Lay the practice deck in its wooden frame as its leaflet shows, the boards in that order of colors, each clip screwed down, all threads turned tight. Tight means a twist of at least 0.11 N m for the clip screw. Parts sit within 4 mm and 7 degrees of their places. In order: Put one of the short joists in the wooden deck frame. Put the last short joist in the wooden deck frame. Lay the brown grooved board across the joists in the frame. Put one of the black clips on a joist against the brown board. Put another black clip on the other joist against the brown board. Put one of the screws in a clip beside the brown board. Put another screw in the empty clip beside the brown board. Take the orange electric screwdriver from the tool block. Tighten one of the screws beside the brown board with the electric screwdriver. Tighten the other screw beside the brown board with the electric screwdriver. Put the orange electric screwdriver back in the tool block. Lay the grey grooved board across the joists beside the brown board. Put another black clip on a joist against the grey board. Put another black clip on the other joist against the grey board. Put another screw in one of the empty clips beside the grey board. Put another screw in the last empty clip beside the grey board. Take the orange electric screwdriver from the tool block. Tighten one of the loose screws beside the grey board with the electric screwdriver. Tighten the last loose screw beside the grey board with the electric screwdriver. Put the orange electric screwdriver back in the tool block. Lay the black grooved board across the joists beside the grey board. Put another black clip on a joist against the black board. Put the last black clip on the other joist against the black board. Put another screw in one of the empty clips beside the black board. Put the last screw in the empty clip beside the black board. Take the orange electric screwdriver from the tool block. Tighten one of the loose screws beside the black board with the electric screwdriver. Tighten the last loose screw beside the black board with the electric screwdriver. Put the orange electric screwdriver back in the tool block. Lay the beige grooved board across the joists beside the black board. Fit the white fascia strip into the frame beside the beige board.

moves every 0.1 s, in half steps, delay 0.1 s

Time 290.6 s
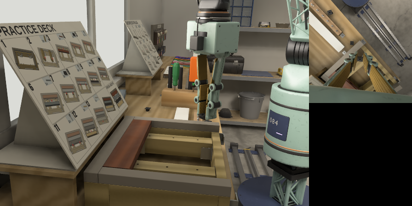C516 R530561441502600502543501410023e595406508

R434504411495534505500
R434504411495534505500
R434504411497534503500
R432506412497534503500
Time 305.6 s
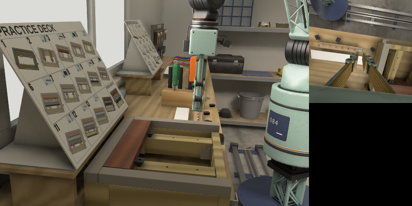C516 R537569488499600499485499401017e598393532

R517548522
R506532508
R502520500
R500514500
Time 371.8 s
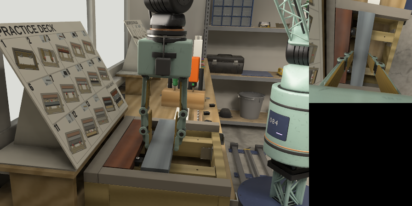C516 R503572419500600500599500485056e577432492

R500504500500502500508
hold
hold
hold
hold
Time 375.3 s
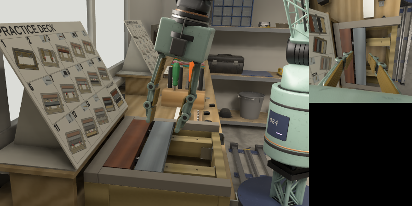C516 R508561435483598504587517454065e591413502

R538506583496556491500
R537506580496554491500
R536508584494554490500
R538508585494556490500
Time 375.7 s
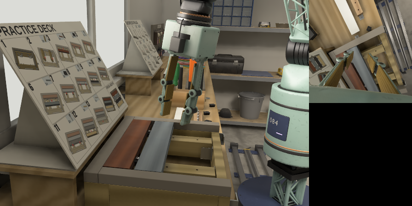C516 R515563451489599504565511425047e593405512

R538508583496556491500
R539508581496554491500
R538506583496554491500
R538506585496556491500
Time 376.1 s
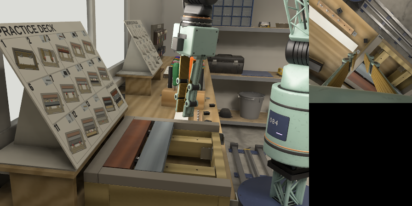C516 R524564469495600502530503405033e595398523

R538504585497554493500
R540502585499554494500
R540502585501554496500
R539502589501554496500
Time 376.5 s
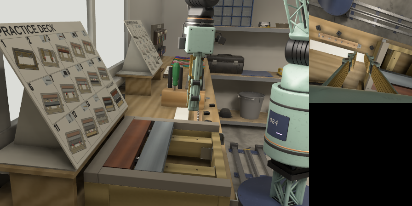C516 R532565487499600499488499401033e599392534

R541500589501556496500
R541500589503556497500
R541500588504554499500
R541500589504554499500
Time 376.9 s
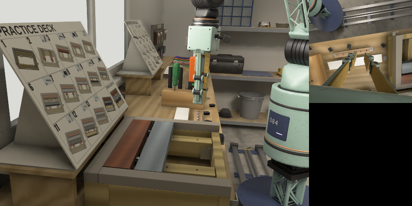C516 R542565509499600498444498417033e604386545

R541502589503554497500
R538506587503554497500
R535520580504556499500
R532536573504554499500
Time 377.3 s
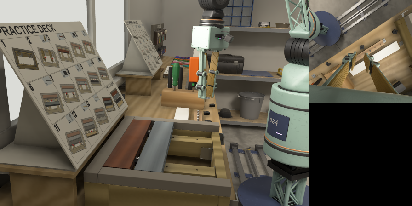C516 R550566526499600498418498443033e608382555

R527552562505548497500
R522558548503542497500
R514550528502528499500
R507538514
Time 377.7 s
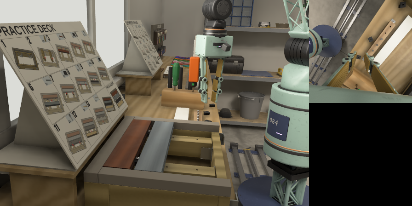C516 R556578538500600498403500475033e599386556

R501524502504502501500
R498516500
hold
hold
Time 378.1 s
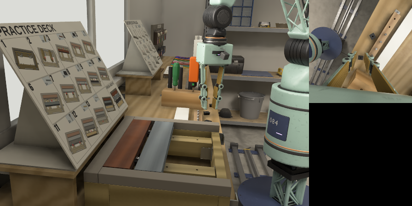C516 R556583539500600500402500478033e596388554

hold
R500500500
R500500500500498500497
R500498500500490500500
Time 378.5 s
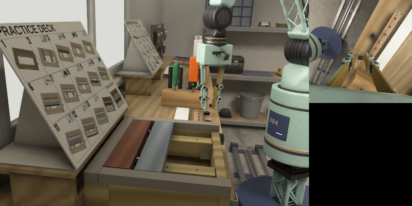C516 R556582539500600500403500478033e596388554

R500496502500480500500
R500492502500466500500
R500490502500452500500
R500490502500446500500
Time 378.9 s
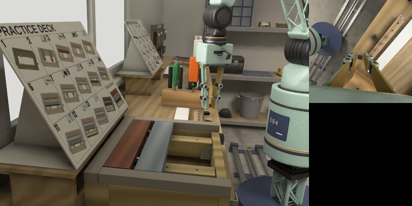C516 R556581539499600500409499459030e597387555

R499490504500444498500
R499490504500444498500
R498490501500444500500
R500490502500444500500
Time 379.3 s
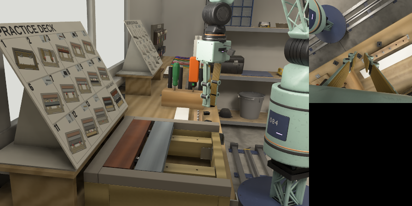C516 R556579540500600500439500421030e599386557

R499490504500444500500
R497492505500446500500
R497496505500446500500
R496498507500444500500
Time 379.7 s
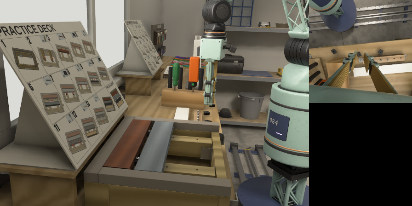C516 R555577541500600500477500403029e601385558

R496500509500444500500
R496504509500450500500
R496510507502458500500
R497518505502472500500
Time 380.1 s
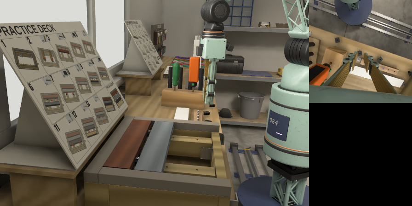C516 R554578543500600500515500401030e599385559

R500522502500484500500
R500520500
R500514500
hold
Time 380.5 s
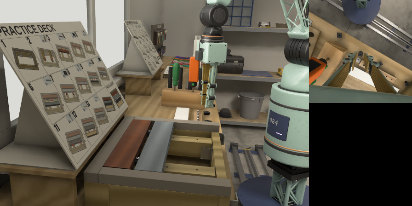C516 R554582543501600500522500402030e595388557

hold
R502500500
hold
hold
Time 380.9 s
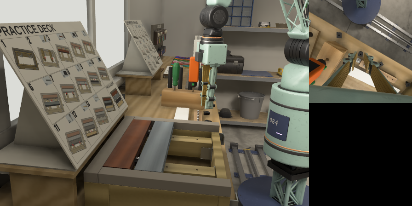C516 R554582543500600500522500402030e595388557

hold
R500506500
R500512500
R500522498
R500526498
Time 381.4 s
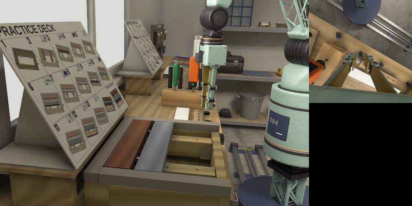C516 R554585543500600500522500402030e592389556

R500524500
R502518500
R500512500
R498508500
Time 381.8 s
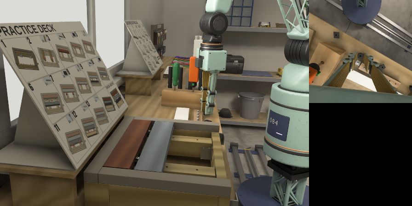C516 R554589543500600500522500402030e588392555

hold
hold
R500500500500500500470
hold
hold
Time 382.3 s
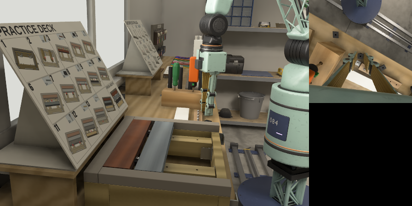C516 R554590543500600500522500402029e587392555

hold
hold
hold
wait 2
R510492492
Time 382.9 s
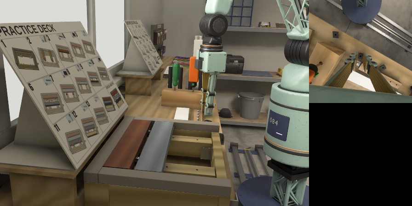C516 R555589543501600500522500402020e587392555

R518486486
R513494489
R505508497500500500500
R500512500
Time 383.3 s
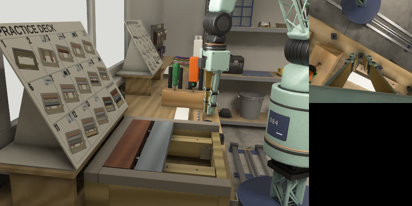C516 R557589541500600500522500402020e590391553

R500506500500500500513
hold
hold
hold
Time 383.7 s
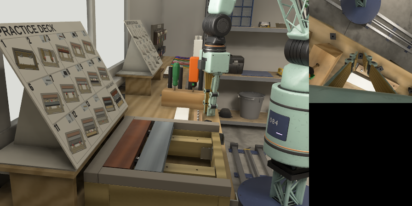C516 R557590541500600500522500402029e589392553

hold
hold
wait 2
R500480500500506500500
R500462500500516500500
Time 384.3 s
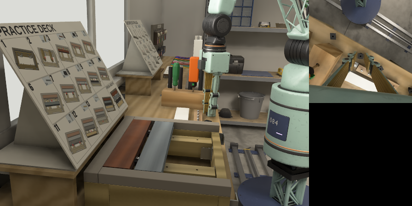C516 R557588541500600500520500402033e590391553

R502466499500532500500
R499484496500548500500
R501492496500556500500
R501490496500558500500
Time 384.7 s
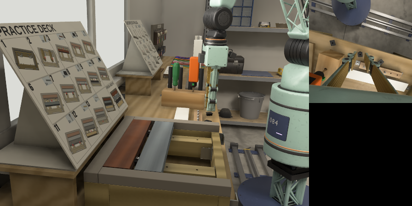C516 R557583540500600500482500402033e596388555

R499492496500556500500
R499492496500556500500
R501490496498556500500
R503490497498556500500
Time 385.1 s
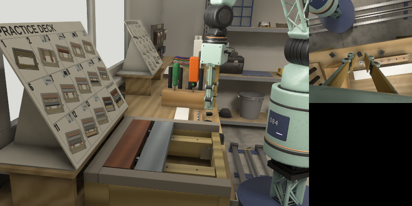C516 R557581539500600500447500415033e598387555

R501492496500556500500
R501492496500556500500
R501490496500556500500
R501490496500556500500
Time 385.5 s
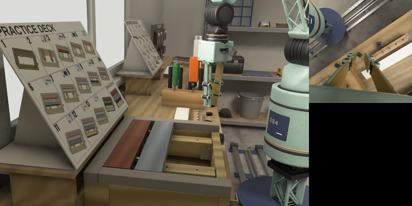C516 R557579539500600500416500445033e600385555

R501496496500550500500
R500500498500542500500
R500510498500530500500
R500518498500518500500
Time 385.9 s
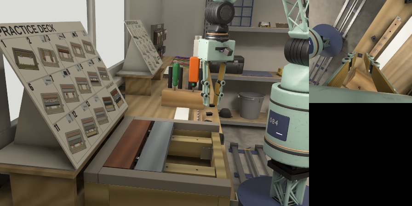C516 R558580538500600500403500477033e600386555

R500520500
R500514500
hold
R500502500
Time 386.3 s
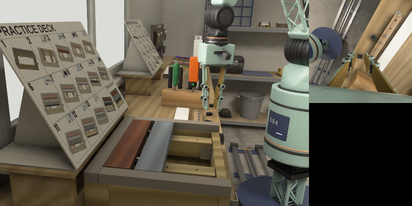C516 R557582538500600500402500478033e597387553

hold
hold
R500506500
R500514500
R500522498
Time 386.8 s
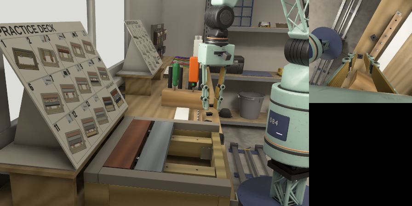C516 R558583538500600500403500478033e595388553

R500524498
R500524500
R500520500
R500512500
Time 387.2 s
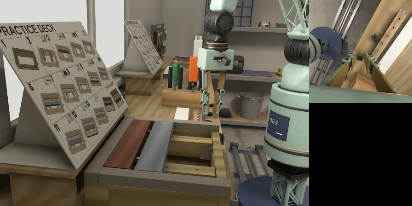C516 R557589538500600500403500478033e590391551

R500508500
hold
hold
hold
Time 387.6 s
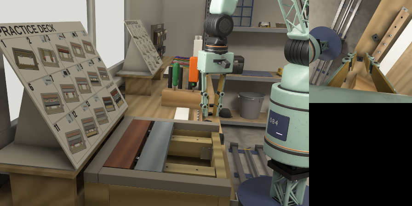C516 R557590538500600500403500478033e589392550

R500500500498500500467
hold
hold
hold
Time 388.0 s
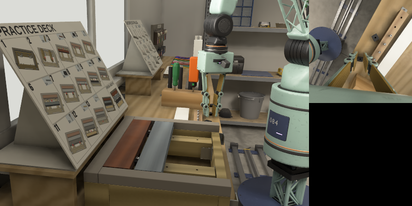C516 R557590538500600499403500478023e589392551

hold
hold
R500478500
R497452493500498500500
R493432476502492500500
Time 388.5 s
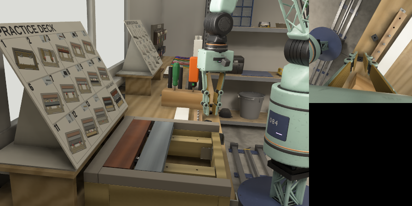C516 R557584537500600499403499477023e594389553

R486430454502486499500
R482432436500480498500
R476442427498476500500
R476454418498476500500
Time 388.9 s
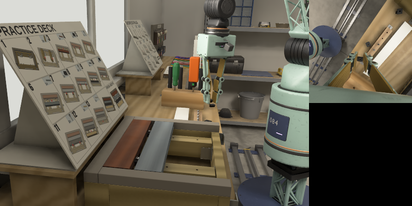C516 R553569523500600501408500462023e607383551

R473466412498478500500
R472478407496478499500
R471488403496476499500
R471498401496476499500
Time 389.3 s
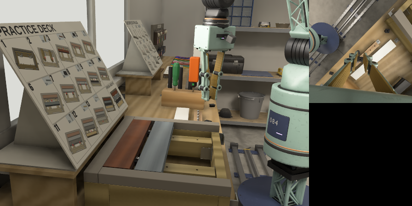C516 R547564503500600502416501446023e607385543

R470502399496478499500
R468502398496478501500
R468500396496476501500
R472502399496476501500
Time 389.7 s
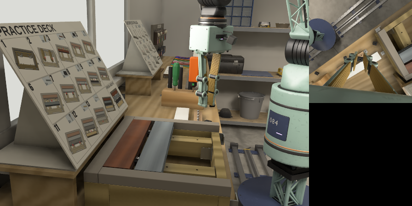C516 R541564484501600502425502434023e602391530

R470502399496476501500
R470502399495478503500
R470502399496478501500
R470502399496476501500
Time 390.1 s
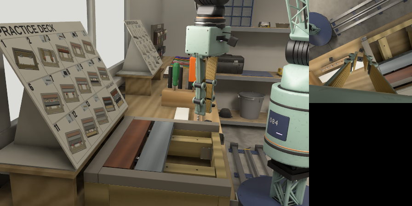C516 R535564462501600502437502422023e598399518

R468502398496476501500
R470502399495478503500
R470502399495478503500
R470502399496476501500
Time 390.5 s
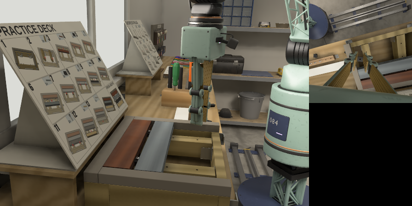C516 R528564440501600501452501412023e594408506

R470502399498476501500
R470504399496478501500
R470504399495478503500
R470504401495478503500
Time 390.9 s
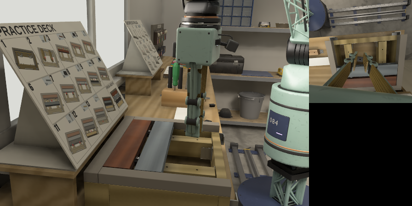C516 R521564416501600501470502405023e589421493

R470504401495478503500
R472512409498478501500
R477524423496480501500
R486532454
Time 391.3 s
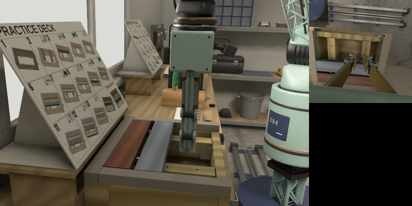C516 R516566399501600502484502401023e584436481

R495530487
R500522500
R500514502498500501500
R500508502
